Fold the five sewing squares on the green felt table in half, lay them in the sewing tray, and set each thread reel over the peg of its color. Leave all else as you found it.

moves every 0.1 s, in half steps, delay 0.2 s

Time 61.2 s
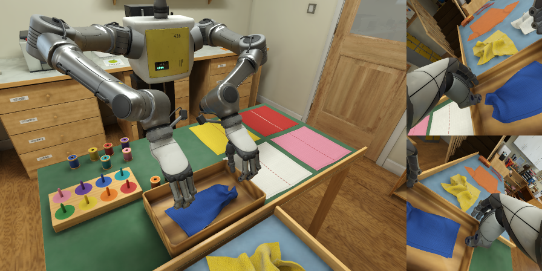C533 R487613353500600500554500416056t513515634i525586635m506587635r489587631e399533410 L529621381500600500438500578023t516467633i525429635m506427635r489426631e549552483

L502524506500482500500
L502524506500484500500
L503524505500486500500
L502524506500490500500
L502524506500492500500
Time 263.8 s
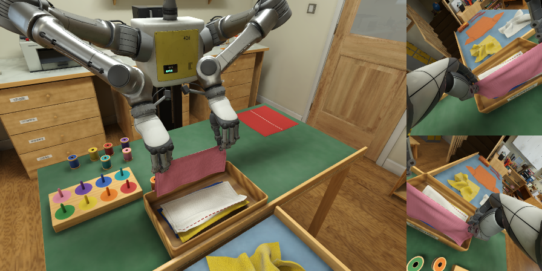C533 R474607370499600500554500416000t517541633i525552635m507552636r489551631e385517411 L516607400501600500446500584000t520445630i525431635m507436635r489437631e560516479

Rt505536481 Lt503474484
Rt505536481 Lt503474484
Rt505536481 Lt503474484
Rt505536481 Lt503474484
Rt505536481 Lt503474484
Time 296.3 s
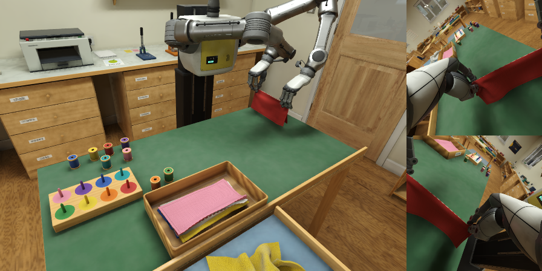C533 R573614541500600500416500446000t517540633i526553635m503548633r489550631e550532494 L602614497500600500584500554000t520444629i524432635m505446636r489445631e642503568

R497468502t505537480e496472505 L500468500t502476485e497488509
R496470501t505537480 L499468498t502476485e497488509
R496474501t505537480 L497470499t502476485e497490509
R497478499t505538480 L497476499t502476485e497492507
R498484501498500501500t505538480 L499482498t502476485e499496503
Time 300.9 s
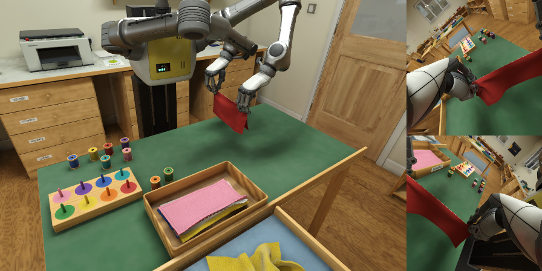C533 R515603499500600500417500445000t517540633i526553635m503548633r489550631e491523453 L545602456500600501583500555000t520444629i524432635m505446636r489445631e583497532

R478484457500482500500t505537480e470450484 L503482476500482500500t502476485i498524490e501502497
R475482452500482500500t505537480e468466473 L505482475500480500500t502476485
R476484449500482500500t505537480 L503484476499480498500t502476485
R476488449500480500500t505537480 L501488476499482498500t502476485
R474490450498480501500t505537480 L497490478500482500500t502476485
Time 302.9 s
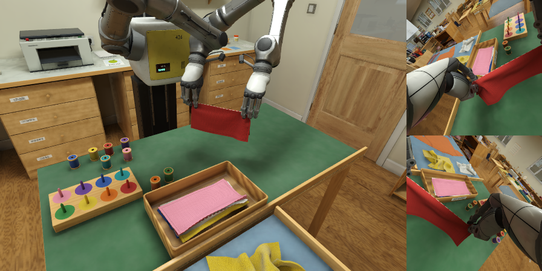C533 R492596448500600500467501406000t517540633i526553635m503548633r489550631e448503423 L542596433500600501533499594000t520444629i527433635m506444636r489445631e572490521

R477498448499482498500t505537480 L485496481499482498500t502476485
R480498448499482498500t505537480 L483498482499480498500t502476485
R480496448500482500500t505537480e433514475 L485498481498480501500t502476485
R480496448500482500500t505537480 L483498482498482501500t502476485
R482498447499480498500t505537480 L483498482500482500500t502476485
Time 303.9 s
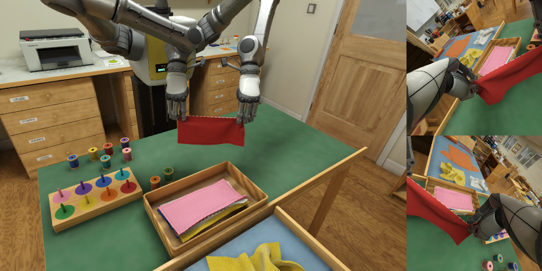C533 R483596420500600500500500400000t517540633i526553635m503548633r489550631e414505413 L535596422500600500500500600000t520444629i527433635m506444636r489445631e559486509

R484498448499480498500t505537480 L482500483499480498500t502476485e482508476
R486498447499482498500t505537480 L479500483499480498500t502476485e481510474
R486498447499482498500t505537480 L479498483500480500500t502476485e482510473
R486498447500480500500t505537480 L479498483500480500500t502475485e482512473
R488498446500480500500t505537480 L478498481499480498500t502475485e485516474
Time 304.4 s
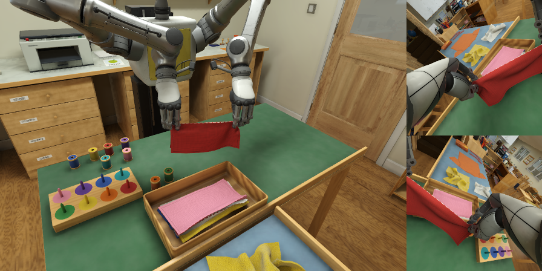C533 R478596404500600500519500402000t517541633i526553635m503548633r489550631e394508412 L529596416500600501480499598000t520444629i527433635m506444636r489445631e551486502

R489498447499480498500t505537480 L475498481499480498500t502475485e487520473
R491498446499480498500t505537480 L475498481499480498500t502475485e488520472
R491498446499480498500t505537480 L476498482500482500500t502475485r500501500e483518471
R491498446500482500500t505537480 L477498479500482500500t502475484
R493500447499482498500t505537480 L477500477497482499500t502475484
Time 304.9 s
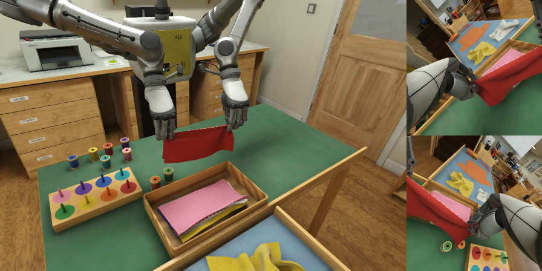C533 R475596391500600500536500407000t517541633i526553635m503548633r489550631e385511413 L523596411500600501464499593000t520444629i527433635m506444637r489445631e548489497

R495502446499484498500t505537480 L479504476497482499500t502475484
R498508446499486498500t505537480 L485510474500484500500t502475484
R503518450499488498500t505537480 L491520472500488500500t502475484
R505528461499490498500t505537480 L496528476499490498500t502475484
R505534475t505537480 L501534483t502475484e486532471
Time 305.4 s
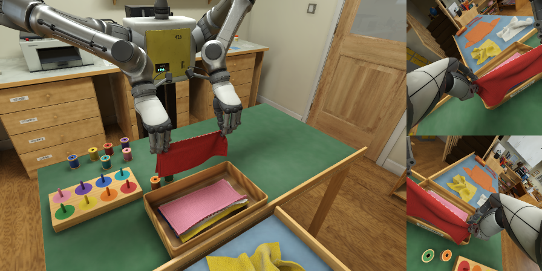C533 R473598375500600500551500414000t517541633i526553635m503548633r489550631e380517412 L517598403500600501449499586000t520444629i527433635m506443637r489446631e539494488

R506532487499498498500t505537480 L502532492t502475484e492530477
R504526495t505537480 L502526499t502475484e499526484
R503516501t505537480 L501516502498498501500t502475484
R501506502500500500500t505537480 Lt502475484
Rt505537480 Lt502475484
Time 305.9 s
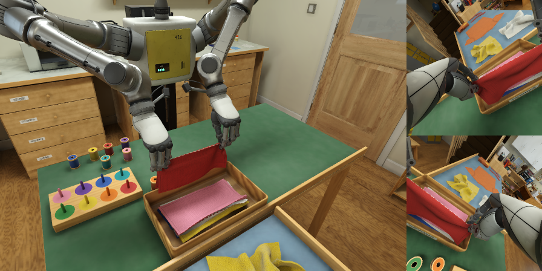C533 R474605369500600500554500416000t517541633i526553635m503548633r489550631e382520410 L517605399501600501446500584000t520444629i527433635m506443637r489446631e537499484

Rt505537480 Lt502475484
Rt505537480 Lt502475484
Rt505537480 Lt502475484
Rt505537480 L502498503t502475484
R502496506t505537480 L503498505t502475484
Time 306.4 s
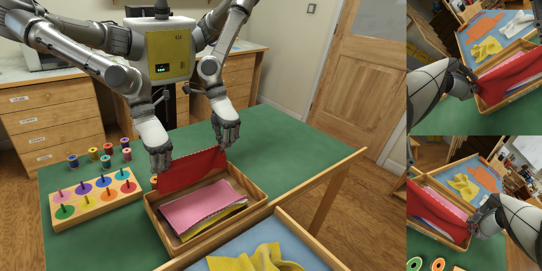C533 R474606369500600500554500416000t517541633i526553635m503548633r489550631e382521410 L517606399500600500446500584000t520444629i527433635m506443637r489446631e537500483

Rt505537480 L504498507t502475484
Rt505537480 Lt502475484
Rt505537480 Lt502475484
Rt505537480 Lt502475484
Rt505537480 Lt502475484
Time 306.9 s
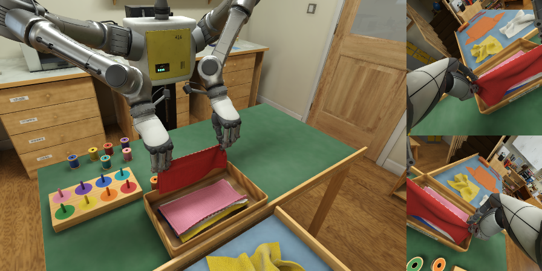C533 R474606369500600500554500416000t517541633i526553635m503548633r489550631e383521410 L517606400500600500446500584000t520444629i527433635m506443637r489446631e538500484

Rt505537480 Lt502475484
Rt505537480 Lt502475484
Rt505537480 Lt502475484
Rt505537480 Lt502475484
Rt505537480 Lt502475484
Rt505537480 Lt502475484
Rt505537480 Lt502475484
Rt505537480 Lt502475484
Rt505537480 Lt502475484
Rt505537480 Lt502475484
Rt505537480 Lt502475484
Rt505537480 Lt502475484
Rt505537480 Lt502475484
Rt505537480 Lt502475484
Rt505537480 Lt502475484
Rt505537480 Lt502475484
Rt505537480 Lt502475484
Rt505537480 Lt502475484
Rt505537480 Lt502475484
Rt505537480 Lt502475484
Rt505537480 Lt502475484
Rt505537480 Lt502475484
Rt505537480 Lt502475484
Rt505537480 Lt502475484
Rt505537480 Lt502475484
Rt505537480 Lt502475484
Rt505537480 Lt502475484
Rt505537480 Lt502475484
Rt505537480 Lt502475484
Rt505537480 Lt502475484
Rt505537480 Lt502475484
Rt505537480 Lt502475484
Rt505537480 Lt502475484
Rt505537480 Lt502475484
R501500502t505537480 L501500502t502475484
R501502502t505537480 L501502502t502475484
R503506501501500502500t505537480 L503508501501500502500t502475484
R502510499t505537480 L504512499t502475484
R503514498504498502500t505537480 L504514499504500502500t502475484
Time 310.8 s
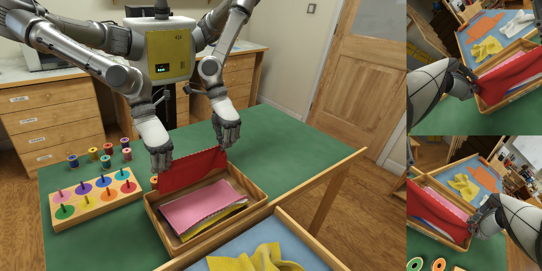C533 R475607369500600500554500416000t517541633i526553635m503548633r489550631e383521410 L517607399500600500446500584000t520444629i527433635m506443637r489446631e538500483

R503518498504498502500t505537480 L503516498504500502500t502475484
R505520497504500502500t505537480e521508491 L505518497504500502500t502475484
R507520496504500502500t505537480 L505520497505500504500t502475484
R507518493505500504500t505537480 L507518493t502475484e517534489
R506516491505500504500t505537480 L509516492502500503500t502475484e522538490
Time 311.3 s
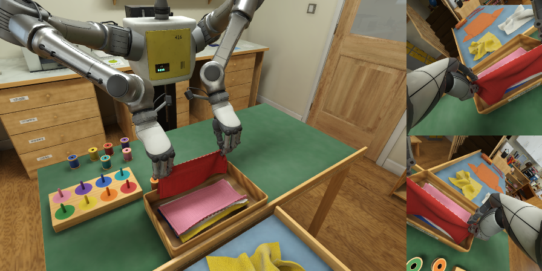C533 R476612368498600504554504416000t517541633i526553635m503548633r489550631e387523408 L518612398498600504446495584000t520444629i527433635m506443637r489446631e538504481

R509514489504500502500t505537480 L511516488504500502500t502475484e517536489
R511510488503500501500t505537480 L511512488504500502500t502475484e504528488
R510508486501500502500t505537480 L510510486502500503500t502475484
R512508485501500502500t505537480 L513508487502500503500t502475484
R512508485502500503500t505537480 L514508486t502475484
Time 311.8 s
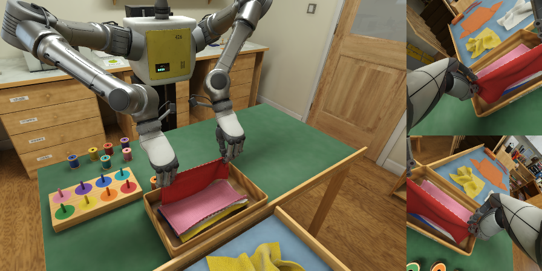C533 R478616365496600508554509416000t517541633i526553635m503548633r489550631e390526406 L520616395496600508446491584000t520444629i527433635m506443637r489446631e542510479

R512510485t505537480 L513508484501500502500t502475484
R512510485503500501500t505536480 L512510485503500501500t502475484
R510510486503500501500t505536480 L511510488503500501500t502475484
R509510489t505537480 L509510489501500502500t502475484
R509508489501500502500t505537481 L509510489t502475484
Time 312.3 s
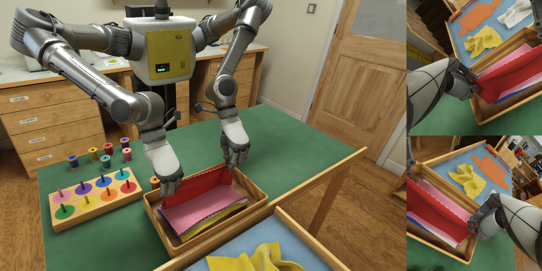C533 R480619360494599510554512417000t517541633i526553635m503548633r489550631e395530405 L523619390493599510447488584000t520444629i527433635m506443637r489446631e542515477

R508506490t505536481 L509508492t502475484
R506504494t505536480 L506504494500500500500t502475484
R503502498t505536480m502492496 L503502498t502475484
Rt505536480 Lt502475484
Rt505536481 Lt502475484
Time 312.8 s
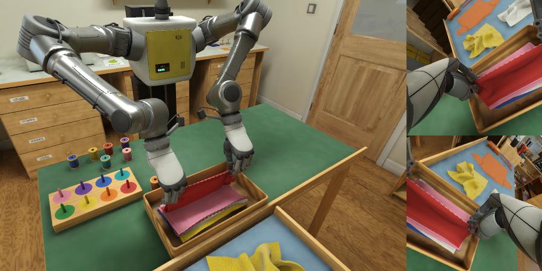C533 R483622357493599512554514417000t517541633i526554636m503548633r489550631e399533404 L525622387493599512447486584000t520444629i527433635m506443637r489446631e542520475

Rt505537480 Lt502475484
Rt505537480m500491495 Lt502475484
Rt505537480 Lt502475484
Rt505537480 Lt502475484
Rt505537480 Lt502475484
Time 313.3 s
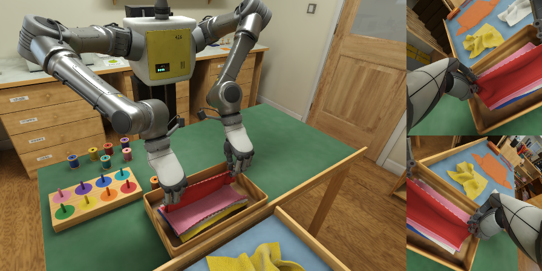C533 R483622357493599512554514417000t517541633i526554636m506549634r489551632e399533404 L525622387493599512447486584000t520444629i527433635m506443637r489446631e542520475

Rt505537480 Lt502475484
Rt505537480 Lt502475484
Rt505537480 Lt502475484
Rt505537480 Lt502475484
Rt505537480 Lt502475484
Rt505537480 Lt502475484
Rt505537480 Lt502475484
Rt505537480 Lt502475484
Rt505537480 Lt502475484
Rt505537480 Lt502475484
Rt505537480 Lt502475484
Rt505537480 Lt502475484
Rt505537480 Lt502475484
Rt505537480 Lt502475484
Rt505537480 Lt502475484
Rt505537480 Lt502475484
Rt505537480 Lt502475484
Rt505537480 Lt502475484
Rt505537480 Lt502475484
Rt505537480 Lt502475484
Rt505537480 Lt502475484
Rt505537480 Lt502475484
Rt505537480 Lt502475484
Rt505537480 Lt502475484
Rt505537480 Lt502475484
Rt505537480 Lt502475484
Rt505537480 Lt502475484
Rt505537480 Lt502475484
Rt505537480 Lt502475484
Rt505537480 Lt502475484
Rt505537480 Lt502475484
Rt505537480 Lt502475484
Rt505537480 Lt502475484
Rt505537480 Lt502475484
Rt505537480 Lt502475484
Rt505537480 Lt502475484
Rt505537480 Lt502475484
Rt505537480 Lt502475484
Rt505537480 Lt502475484
Rt505537480 Lt502475484
Rt505537480 Lt502475484
Rt505537480 Lt502475484
Rt505537480 Lt502475484
Rt505537480 Lt502475484
Rt505537480 Lt502475484
Rt505537480 Lt502475484
Rt505537480 Lt502475484
Rt505537480 Lt502475484
Rt505537480 Lt502475484
Rt505537480 Lt502475484
Rt505537480 Lt502475484
Rt505537480 Lt502475484
Rt505537480 Lt502475484
Rt505537480 Lt502475484
Rt505537480 Lt502475484
Rt505537480 Lt502475484
Rt505537480 Lt502475484
Rt505537480 Lt502475484
Rt505537480 Lt502475484
Rt505537480 Lt502475484
Rt505537480 Lt502475484
Rt505537480 Lt502475484
Rt505537480 Lt502475484
Rt505537480 Lt502475484
Rt505537480 Lt502475484
Rt505537480 Lt502475484
Rt505537480 Lt502475484
Rt505537480 Lt502475484
Rt505537480 Lt502475484
R501498502t505537480 L501498502501498502500t502475484
R502500499t505537480 L504500499t502475484
R504504495501500502500t505537480 L505504497t502475484
R506506494t505537480 L508506494t502475484
R509508492503500501500t505537480 L509508492501500502500t502475484
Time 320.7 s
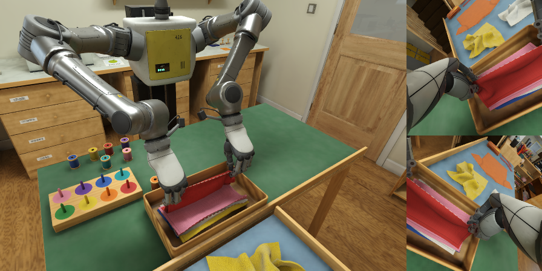C533 R483622356493599512554514417000t517541633i526554636m507549634r489551632e399533403 L526622387492599512446485583000t520444629i527433635m506443637r489446631e542521475

R509510489503500501500t505537480 L511508491504500502500t502475484e492526488
R508512487501500502500t505537480 L511510488t502475484
R509510489501500502500t505537480 L511512488501500502500t502475484
R509512489501500502500t505537480 L512512489t502475484
R509512489t505537480 L511510491501500502500t502475484
